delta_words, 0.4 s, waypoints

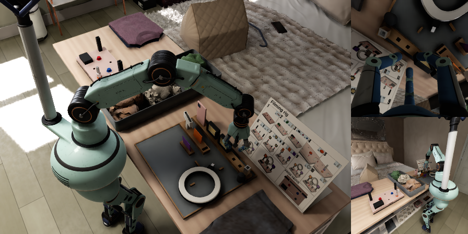R 258 1152 881, -1 100 2, -67 -2 74, 37, tips 0 -27 146, 23 13 146, -23 13 146. Base. Camera 2098, 0 74 67, 100 1 0

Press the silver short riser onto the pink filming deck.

R right 48 down 29 near 63 tipaway 0 close 1t500501500i500500500m500500500 B499500500
